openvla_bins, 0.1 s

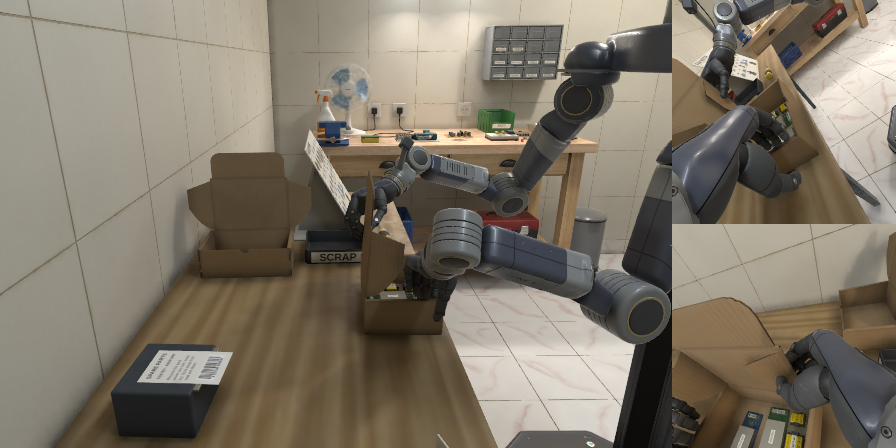R 69 8 1021, -2 80 -59, -100 0 3, 2, tips 15 44 119, 20 60 123, 4 63 123, -12 64 121, -27 66 110. L 176 141 845, -1 86 51, 0 51 -86, 45, tips 14 -17 124, 21 -77 125, 4 -76 125, -13 -78 121, -27 -79 109. Base. Camera 1289, -1 -95 -32

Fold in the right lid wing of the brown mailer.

127 127 128 128 128 128 0 128 129 127 128 126 127 128 128 128 128 128 128 128 128 128 128 128 128 128 128 128 127 128 128 128 128 128 128 128 128 128 128 128 128 128 128 128 128 128 128
